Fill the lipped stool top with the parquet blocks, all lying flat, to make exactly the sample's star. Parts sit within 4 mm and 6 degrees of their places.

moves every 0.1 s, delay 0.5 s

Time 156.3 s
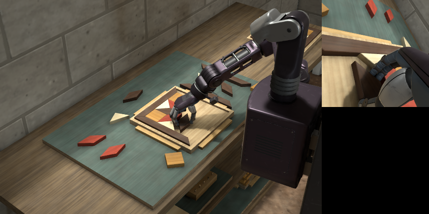C537 R518768581500600500401500489040t513511605i520564605m506563605r491536547l482535543e598692596

R507489499500500499500r500500502l500500501
R521492502500500496500m500498500l500500501
R531497504501499494500r500500501l500500501
R534500505501499494500m501497500l500500501
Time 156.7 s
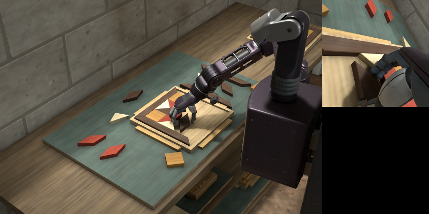C537 R518768581500600500401500489045t513510605i520568605m506567605r492534551l482533546e598692596

R527504503501499495500l500500501
R513509500l501500502
R499510498500500499500m500499500
R490505498
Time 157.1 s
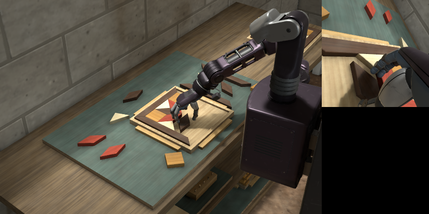C537 R521764582502600500401502489046t513511605i520568605m505571605r492534555l482533548e603691596

R488502497
R488501497
R491501498m500502500
R494501498
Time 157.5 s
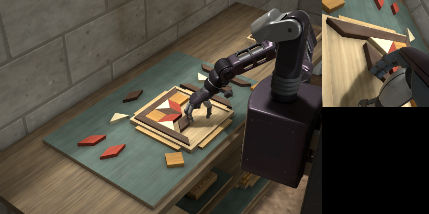C537 R532766584508600501401508488045t513511605i520568605m506568605r492534556l482533549e610692594

R496501498m499505501
Rm499506502
R500501499m499508502
R503501499m499509502
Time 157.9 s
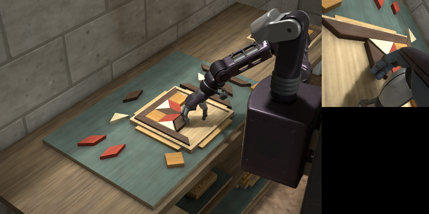C537 R528767584508600501401508488044t513511605i520568605m505566605r492534556l482533550e606692595

R505498499m499510501
R504492499
R503490498m500506500
Rm501499500
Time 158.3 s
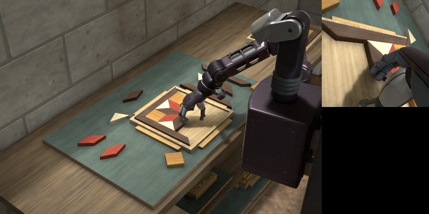C537 R526767584508600501401508488041t513511605i520567605m505563605r492534556l482533550e605692595

R501498498m501496500
Rm500495500
hold
R499497494500497500500t500490500i500510500m500508500
